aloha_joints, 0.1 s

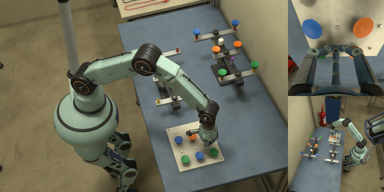R joints 35 45 85 5 44 -97, 460 -333 46, 1 -1 -100, 52 85 0, 10, tips 0 -14 146, 11 6 146, -11 6 146. Torso joints 287. Base. Camera 95 -1209 1597, 7 62 -78, 97 -23 -9
[0.605, 0.791, 1.480, 0.096, 0.760, -1.689, 0.07, 0.000, -0.014, 0.146, 0.011, 0.006, 0.146, -0.011, 0.006, 0.146, 0.287, 0.000, 0.000, 0.000]

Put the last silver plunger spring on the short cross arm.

[0.599, 0.709, 1.517, 0.095, 0.810, -1.738, 0.00, 0.000, -0.004, 0.142, 0.000, -0.001, 0.140, 0.001, -0.001, 0.139, 0.288, 0.000, 0.000, 0.000]
